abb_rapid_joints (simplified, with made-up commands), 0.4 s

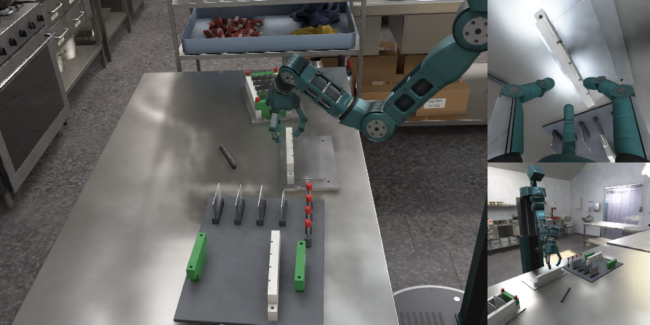R joints 19 29 95 -24 -92 -149, 522 -203 121, -2 0 -100, -52 86 1, 54, tips 0 -35 152, 31 18 152, -30 17 152. Torso joints 709. Base. Camera 490 1200 953, 9 -83 -55, -100 -7 -6
MoveAbsJ [19.2,29.3,95.3,-24.5,-92.2,-148.8], v10, fine, tool0;
g_MoveTo 54.0;
Set_thumb [0.0,-35.0,152.2];
Set_index [31.1,17.9,152.2];
Set_middle [-30.3,17.5,152.1];
Set_torso [709.1];
Set_base [0.0,0.0,0.0];

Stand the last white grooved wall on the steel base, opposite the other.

MoveAbsJ [6.8,29.0,102.1,-31.4,-102.5,-142.4], v300, fine, tool0;
g_MoveTo 54.3;
Set_thumb [0.0,-35.1,152.2];
Set_index [30.8,18.0,152.3];
Set_middle [-30.3,17.8,152.0];
